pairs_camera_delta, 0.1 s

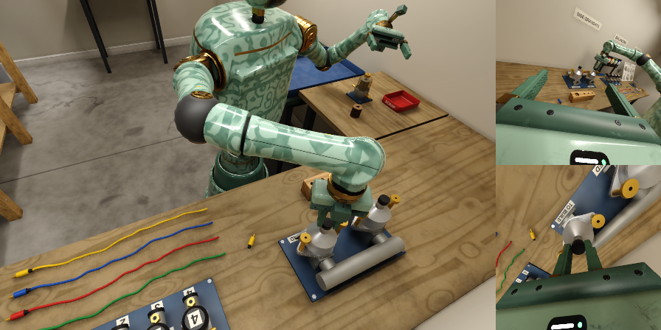R 184 130 598, -1 67 74, 98 14 -11, 24. L 474 -380 868, -11 77 -62, -98 -20 -7, 110. Base. Camera 701, 3 -68 -74

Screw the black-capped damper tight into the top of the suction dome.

R: position x=-2 y=+2 z=+0 rotation rx=-0.4 ry=+19.9 rz=+22.5 grip=-24 | L: position x=-1 y=+0 z=+0 | base forward=+0 left=+0 turn_left=+0.0
